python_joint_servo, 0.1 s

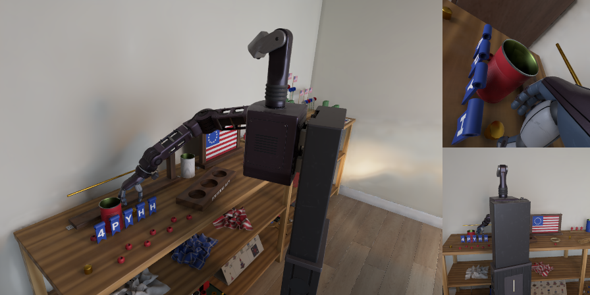R joints 79 9 -114 67 70 -28 30, 571 81 74, 0 0 -100, 71 71 0, 40, tips 12 13 105, 18 66 105, 3 66 106, -11 66 102, -22 68 92. Torso joints 769. Base. Camera -141 823 701, 38 -85 -37, -91 -41 3
arm.servo_j([1.386, 0.156, -1.983, 1.172, 1.225, -0.492, 0.520])
arm.gripper.move(0.040)
arm.move_thumb(0.012, 0.013, 0.105)
arm.move_index(0.018, 0.066, 0.105)
arm.move_middle(0.003, 0.066, 0.106)
arm.move_ring(-0.011, 0.066, 0.102)
arm.move_little(-0.022, 0.068, 0.092)
torso.move(0.769)
base.move(0.000, 0.000, 0.000)

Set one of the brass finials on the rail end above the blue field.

arm.servo_j([1.368, 0.147, -1.984, 1.147, 1.227, -0.481, 0.507])
arm.gripper.move(0.041)
arm.move_thumb(0.012, 0.012, 0.105)
arm.move_index(0.018, 0.066, 0.106)
arm.move_ring(-0.011, 0.067, 0.102)
arm.move_little(-0.023, 0.068, 0.092)
